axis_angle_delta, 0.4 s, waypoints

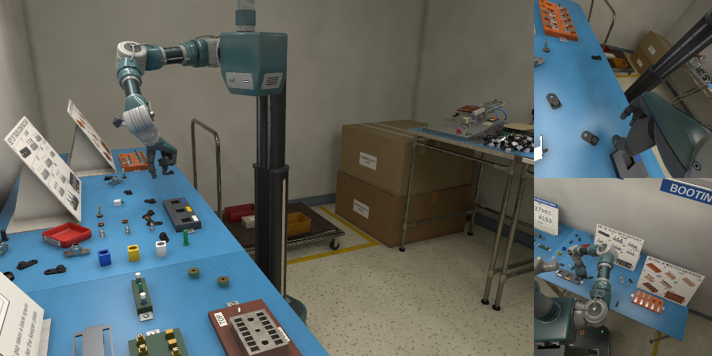R 447 -25 1002, 2 -8 -100, -96 -27 0, 20, tips 15 23 124, 15 72 126, 6 43 74, -10 40 66, -21 39 59. Base. Camera 1171 1077 1389, -72 -63 -30, -66 75 1

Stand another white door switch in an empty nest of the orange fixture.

position: 6.6 -5.0 -2.1; rotation: -0.37 -0.22 0.90 30.6; gripper: 2.0; thumb: 0.0 0.0 0.0; index: 0.0 0.0 0.0; middle: 0.0 0.0 0.0; ring: 0.0 0.0 0.0; little: 0.0 0.0 0.0
base: 0.0 0.0 0.0
